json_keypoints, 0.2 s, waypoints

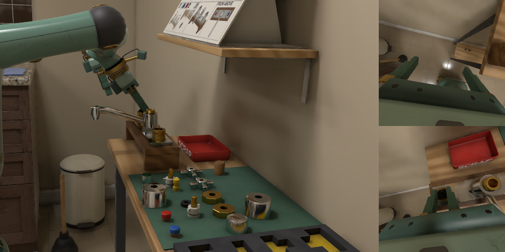R 552 53 111, 57 0 -82, 0 -100 0, 22. L 473 309 120, 34 0 -94, 0 -100 0, 110. Base. Camera 298 -1183 385, 30 92 -25, 95 -30 4
{"right": {"points": [482.6, 52.2, 209.2, 551.5, 73.8, 111.1, 551.6, 31.8, 110.9]}, "left": {"points": [432.2, 309.1, 232.3, 473.0, 243.6, 119.8, 473.5, 373.6, 119.4]}, "base": [0.0, 0.0, 0.000]}

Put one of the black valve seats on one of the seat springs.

{"right": {"points": [482.6, 52.2, 209.4, 551.5, 62.8, 111.2, 551.5, 42.8, 111.1]}, "left": {"points": [432.2, 308.8, 232.4, 473.0, 243.4, 119.8, 473.5, 373.4, 119.5]}, "base": [0.0, 0.2, 0.000]}
